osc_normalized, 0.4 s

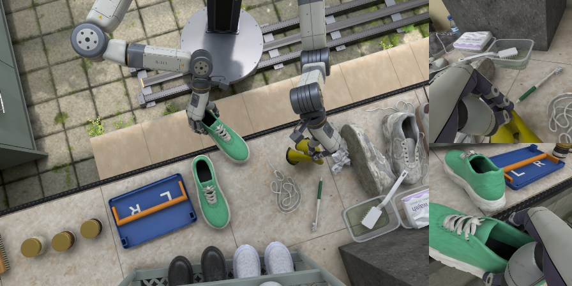R 545 -29 40, 28 42 -86, 83 -55 0, 57, tips 15 13 124, 21 85 125, 4 85 125, -12 83 121, -28 84 110. L 654 293 168, 35 -5 -94, -42 -90 -10, 0, tips 17 -39 124, 25 -50 126, 6 -50 125, -10 -43 56, -22 -42 51. Base. Camera 752 -11 1066, -13 0 -99, -5 100 0

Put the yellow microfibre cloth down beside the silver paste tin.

[0.000, 0.000, 0.000, 0.000, 0.000, 0.000, 0.11, 0.000, 0.000, 0.000, 0.000, 0.000, 0.000, 0.000, 0.000, 0.000, 0.000, 0.000, 0.000, 0.000, 0.000, 0.000, 0.001, 0.018, -0.443, -0.039, 0.117, 0.320, 1.00, 0.000, 0.000, 0.000, 0.000, 0.000, 0.000, 0.000, 0.000, 0.000, 0.000, 0.000, 0.000, 0.000, 0.000, 0.000, 0.000, 0.000, 0.000]
